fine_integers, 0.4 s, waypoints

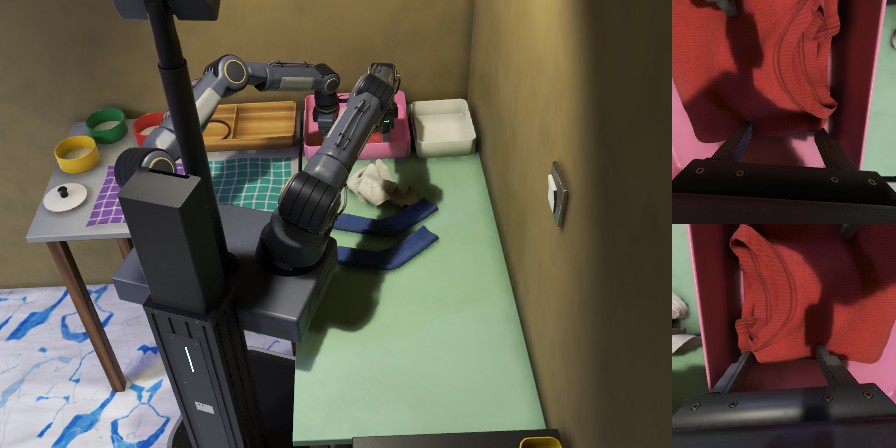R 687 -174 26, 6 4 -100, 87 49 7, 82. L 640 -33 27, 9 0 -100, -98 -18 -9, 82. Base. Camera -1040 -708 1368, 68 28 -68, 33 -94 -6
68726,-17427,2597,15692,26867,969,8224,63976,-3274,2661,-23659,19735,-1064,8169,0,0,0

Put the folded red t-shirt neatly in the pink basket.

68732,-17413,2388,15700,26858,967,8224,64005,-3322,2399,-23664,19731,-1062,8167,0,3,-1
